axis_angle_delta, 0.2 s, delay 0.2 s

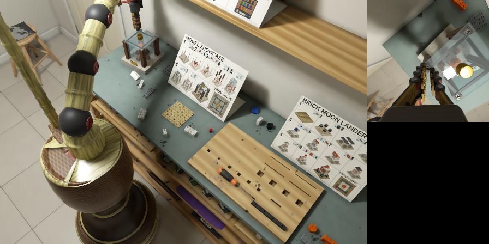R 642 529 188, 0 0 -100, -42 -91 0, 8. Base. Camera -55 -830 1298, 35 47 -81, 79 -61 -1

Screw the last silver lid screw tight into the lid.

position: 0.6 0.4 -0.1; rotation: 0.01 0.00 -1.00 56.8; gripper: 0.0
base: 0.0 0.0 0.0
